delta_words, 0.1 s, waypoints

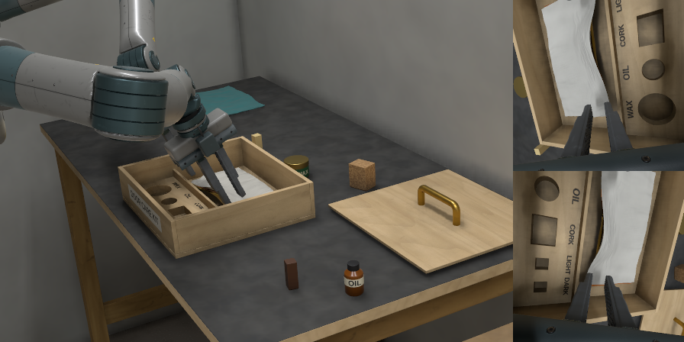R -106 674 1524, 33 93 16, 83 -37 41, 22. L -189 674 1695, 34 93 16, -84 37 -40, 22. Base. Camera 741, -3 38 92, 100 9 0

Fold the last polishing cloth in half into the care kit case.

R up 23 away 1 tipaway 0 open 4 L up 23 away 1 tipaway 0 open 4
